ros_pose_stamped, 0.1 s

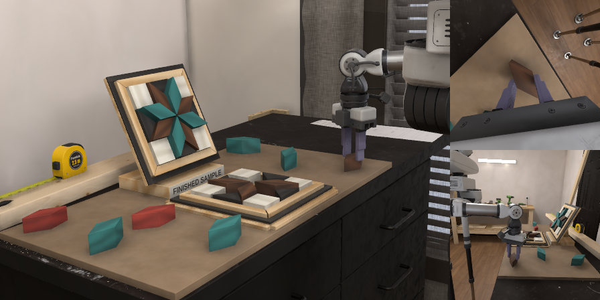R 541 -294 53, -1 0 -100, -91 41 0, 37. Base. Camera -95 1076 460, 58 -77 -25, -80 -59 -4
pose: {position: {x: 0.5413, y: -0.2935, z: 0.0532}, orientation: {x: 0.544, y: -0.839, z: 0.000, w: 0.003}}
gripper: {position: 0.0370}
base: {forward: 0.0000, left: 0.0000, turn_left: 0.000}

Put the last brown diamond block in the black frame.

pose: {position: {x: 0.5483, y: -0.2764, z: 0.0682}, orientation: {x: 0.566, y: -0.824, z: 0.000, w: 0.003}}
gripper: {position: 0.0292}
